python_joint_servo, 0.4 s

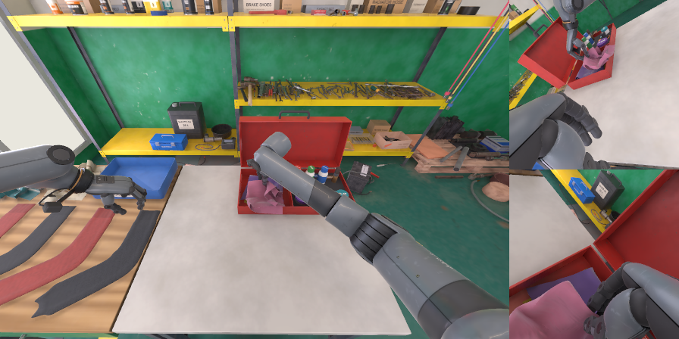R joints 52 19 -45 72 36 -75 31, 673 -37 909, -20 -8 -98, 94 28 -21, 0, tips 17 40 122, 24 55 124, 6 54 124, -14 43 56. L joints 65 104 -81 109 133 -44 -59, 493 385 978, 0 0 -100, -54 84 0, 30, tips 17 -23 124, 26 -70 124, 6 -70 124, -13 -40 67. Torso joints 699. Base. Head 0 42. Camera 134 0 1461, 74 0 -67, 0 -100 0
right.servo_j([0.901, 0.336, -0.790, 1.252, 0.628, -1.310, 0.539])
right.gripper.move(0.000)
right.move_thumb(0.017, 0.040, 0.122)
right.move_index(0.024, 0.055, 0.124)
right.move_middle(0.006, 0.054, 0.124)
right.move_ring(-0.014, 0.043, 0.056)
left.servo_j([1.128, 1.807, -1.419, 1.897, 2.328, -0.767, -1.031])
left.gripper.move(0.030)
left.move_thumb(0.017, -0.023, 0.124)
left.move_index(0.026, -0.070, 0.124)
left.move_middle(0.006, -0.070, 0.124)
left.move_ring(-0.013, -0.040, 0.067)
torso.move(0.699)
base.move(0.000, 0.000, 0.000)
head.move(0.001, 0.734)

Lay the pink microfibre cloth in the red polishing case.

right.servo_j([1.027, 0.279, -0.793, 1.041, 0.812, -1.349, 0.273])
right.move_thumb(0.022, 0.070, 0.107)
right.move_index(0.022, 0.037, 0.116)
right.move_middle(0.006, 0.038, 0.115)
left.move_thumb(0.017, -0.023, 0.123)
left.move_ring(-0.013, -0.040, 0.066)
base.move(0.000, 0.000, 0.001)
head.move(-0.001, 0.734)
